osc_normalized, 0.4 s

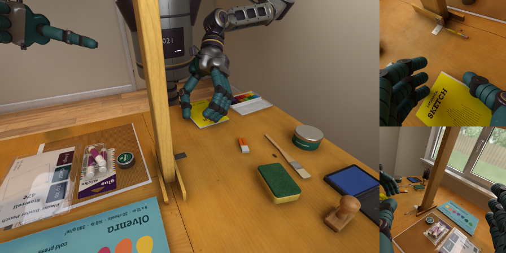R 528 -444 319, 85 53 -7, 52 -78 35, 202, tips 0 -119 232, 37 116 235, 0 116 235, -37 116 235. L 651 -42 51, 54 -41 -73, -77 -58 -25, 77, tips 0 60 233, 37 -45 235, 0 -45 235, -37 -43 234. Camera 1204 -286 413, -77 28 -58, 36 93 -2

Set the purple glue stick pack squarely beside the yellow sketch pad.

[0.002, 0.000, 0.000, 0.000, 0.000, 0.000, -1.00, 0.000, 0.000, 0.000, 0.000, 0.000, 0.000, 0.000, 0.000, 0.000, 0.000, 0.000, 0.000, -0.086, -0.334, 0.254, -0.015, 0.035, 0.155, 0.17, 0.000, -0.023, -0.009, 0.000, -0.059, 0.001, 0.000, -0.059, 0.001, 0.000, -0.075, 0.008]
